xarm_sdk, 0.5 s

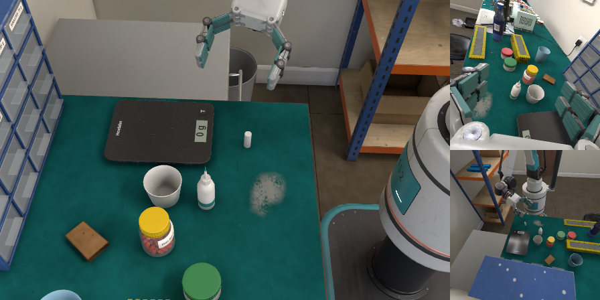R 523 14 241, 30 86 -41, 95 -29 8, 115. Camera 526 600 784, 1 -61 -79, -100 -4 1
arm.set_servo_cartesian([523.1, 13.9, 240.8, 168.7, -65.2, 83.2])
arm.set_gripper_position(814)

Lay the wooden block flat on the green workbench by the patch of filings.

arm.set_servo_cartesian([592.6, 97.4, 208.0, 188.9, -47.5, 61.3])
arm.set_gripper_position(785)
